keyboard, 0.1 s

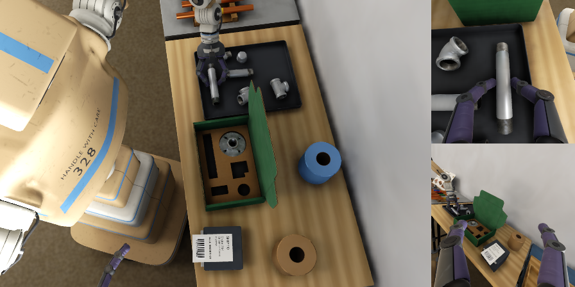R -144 832 4, 76 7 65, 64 -29 -71, 126, tips 0 -74 146, 0 74 147. L 5 1157 643, 7 81 -58, -99 0 -13, 24, tips 0 21 146, 0 -19 147. Base. Camera 1181, 1 94 34, 100 -1 0

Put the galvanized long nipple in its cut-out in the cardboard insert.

L> x19 thumb 0 -11 -6 index 0 15 -8
